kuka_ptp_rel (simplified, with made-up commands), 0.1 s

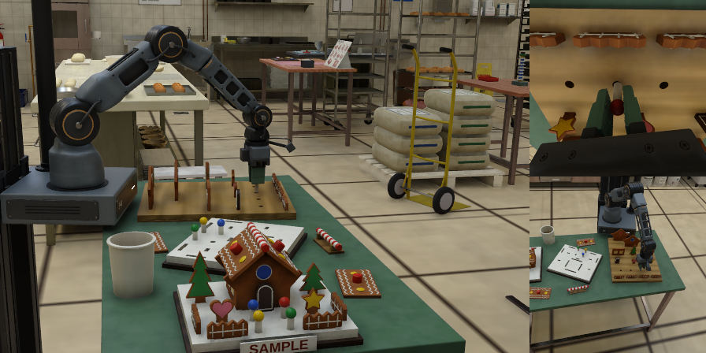R joints -25 45 89 0 46 8, 529 217 63, 0 0 -100, 30 -95 0, 17. Torso joints 539. Base. Camera 551 -1713 559, 0 97 -25, 100 0 1

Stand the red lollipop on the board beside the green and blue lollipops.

PTP_REL {A1 1.78, A2 -2.16, A3 1.89, A4 0.03, A5 0.26, A6 -1.80}
GRIP(12.0)
